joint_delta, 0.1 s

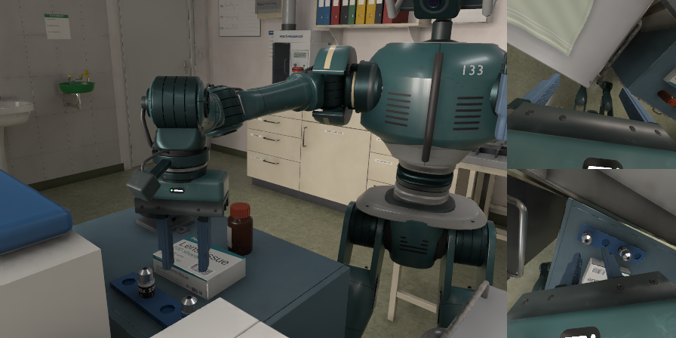R joints 82 31 -66 57 73 -102 6, 603 -282 100, 0 0 -100, 28 -96 0, 37. L joints 126 27 -105 80 -59 98 -129, 484 134 284, 0 0 -100, 0 -100 0, 110. Torso joints 428. Base. Camera 1029 -10 381, -88 -36 -30, -38 92 0

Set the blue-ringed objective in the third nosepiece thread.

R492472493458490529448500 L500500500500500500501500 B500500500
